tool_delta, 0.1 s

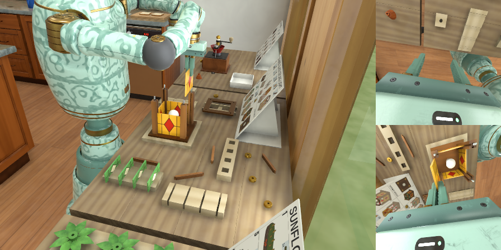R 17 386 1042, -1 100 0, -96 -1 26, 3. L -53 427 1501, 2 100 1, -34 1 -94, 64. Base. Camera 1468, 1 51 86, 100 -3 0

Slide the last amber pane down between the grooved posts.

R501502502500500500497 L500500500 B500500500
